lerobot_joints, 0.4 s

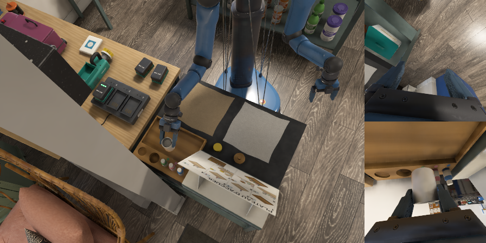R joints 29 13 101 8 -67 -9, 606 -479 989, 70 -25 -67, 34 94 1, 55. L joints 22 -8 125 6 -102 -20, 404 321 916, 26 0 -97, 0 100 0, 94. Torso joints 723. Base. Camera 1051 -235 2278, -39 -12 -91, 3 99 -14
{"right_j1.pos": 29.3, "right_j2.pos": 13.3, "right_j3.pos": 100.8, "right_j4.pos": 7.8, "right_j5.pos": -66.9, "right_j6.pos": -8.8, "right_grip.pos": 58, "left_j1.pos": 21.6, "left_j2.pos": -8.2, "left_j3.pos": 124.7, "left_j4.pos": 5.6, "left_j5.pos": -102.4, "left_j6.pos": -19.6, "left_grip.pos": 100, "t1.pos": 723.3, "forward.pos": 0.0, "left.pos": 0.0, "turn_left.pos": 0.0}

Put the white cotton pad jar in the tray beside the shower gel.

{"right_j1.pos": 35.1, "right_j2.pos": 23.4, "right_j3.pos": 81.4, "right_j4.pos": 11.7, "right_j5.pos": -58.4, "right_j6.pos": -15.3, "right_grip.pos": 52, "left_j1.pos": 21.7, "left_j2.pos": -8.2, "left_j3.pos": 124.8, "left_j4.pos": 5.6, "left_j5.pos": -102.4, "left_j6.pos": -19.6, "left_grip.pos": 100, "t1.pos": 723.3, "forward.pos": 0.1, "left.pos": 0.0, "turn_left.pos": 0.0}
